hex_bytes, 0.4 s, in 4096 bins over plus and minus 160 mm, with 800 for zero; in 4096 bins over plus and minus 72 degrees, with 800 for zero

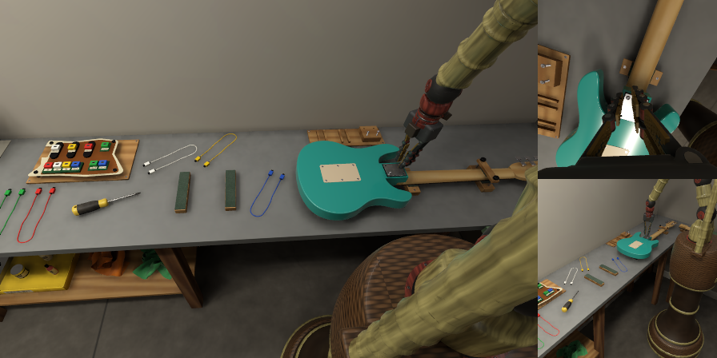R 471 726 670, 0 100 -1, 44 0 -90, 17. Base. Camera 832, 2 78 62, 100 -3 0

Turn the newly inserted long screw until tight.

8087D583C7FF7FD45DFFF800800800
